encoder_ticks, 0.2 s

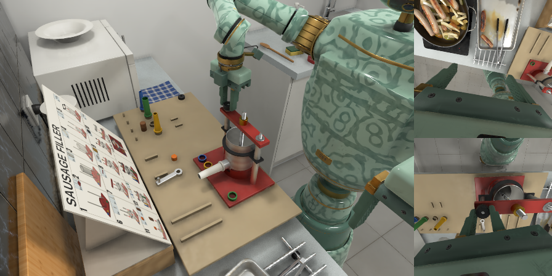R joints 125 49 -109 121 -102 101 -156, 375 -204 278, 0 0 -100, -22 98 0, 29. L joints 137 46 -115 81 163 -128 77, 477 324 412, 0 0 -100, 0 -100 0, 110. Torso joints 417. Base. Camera 741 336 730, -35 -65 -67, -88 48 -1
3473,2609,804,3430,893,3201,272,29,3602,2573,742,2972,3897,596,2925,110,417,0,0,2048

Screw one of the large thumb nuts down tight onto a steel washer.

3475,2608,803,3430,895,3200,221,0,3603,2573,742,2973,3897,596,2926,110,417,0,0,2048
